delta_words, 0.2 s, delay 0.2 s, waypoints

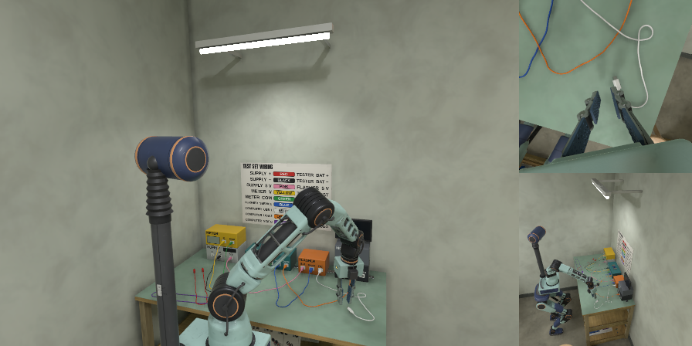R 320 697 1190, -3 98 20, 99 0 16, 26. Base. Camera 1510, 0 15 99, 100 3 0

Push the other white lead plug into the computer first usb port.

R right 31 down 8 away 12 ccw 4 B500500500
